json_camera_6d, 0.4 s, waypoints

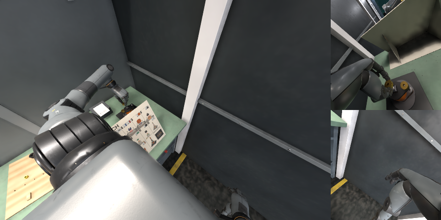R 307 453 545, 0 61 79, 64 -60 47, 96, tips 17 -13 122, 29 106 123, 6 107 125, -18 107 121. L -298 -52 796, 1 61 79, -93 -29 23, 8, tips 17 -29 123, 25 -62 125, 6 -45 63, -14 -43 56. Base. Head 40 52. Camera 1543, 0 -62 -78
{"right": {"position": [0.307, 0.453, 0.545], "rotation": [-0.766, -0.508, 0.393, 0.642, -0.605, 0.471], "gripper": 0.096, "thumb": [0.017, -0.013, 0.122], "index": [0.029, 0.106, 0.123], "middle": [0.006, 0.107, 0.125], "ring": [-0.018, 0.107, 0.121]}, "left": {"position": [-0.298, -0.052, 0.796], "rotation": [-0.373, 0.734, -0.568, -0.928, -0.292, 0.233], "gripper": 0.008, "thumb": [0.017, -0.029, 0.123], "index": [0.025, -0.062, 0.125], "middle": [0.006, -0.045, 0.063], "ring": [-0.014, -0.043, 0.056]}, "base": [0.000, 0.000, 0.000], "head": [0.698, 0.900]}

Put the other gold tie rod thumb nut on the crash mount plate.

{"right": {"position": [0.306, 0.453, 0.544], "rotation": [-0.766, -0.504, 0.400, 0.643, -0.601, 0.475], "gripper": 0.096, "thumb": [0.017, -0.013, 0.122], "index": [0.029, 0.106, 0.124], "middle": [0.006, 0.107, 0.125], "ring": [-0.018, 0.107, 0.121]}, "left": {"position": [-0.299, -0.051, 0.794], "rotation": [-0.370, 0.732, -0.572, -0.929, -0.288, 0.233], "gripper": 0.000, "thumb": [0.021, -0.045, 0.119], "index": [0.024, -0.048, 0.120], "middle": [0.006, -0.045, 0.063], "ring": [-0.013, -0.042, 0.056]}, "base": [0.047, 0.000, 0.000], "head": [0.697, 0.900]}
